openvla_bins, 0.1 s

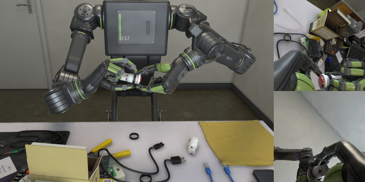R -15 -38 698, 97 20 12, 22 -96 -17, 27, tips 16 25 124, 23 67 125, 7 68 125, -10 42 56, -22 41 51. L 10 -32 698, -94 6 33, 10 -89 44, 15, tips 15 -25 124, 15 -66 125, 7 -45 63, -10 -43 56, -22 -42 51. Camera 499, 1 -91 -42

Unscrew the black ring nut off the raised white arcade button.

128 128 128 128 128 128 31 128 130 128 128 127 128 128 127 128 127 129 128 128 128 128 128 128 128 128 128 128 1 128 128 128 128 128 128 128 128 128 128 128 128 128 128 128
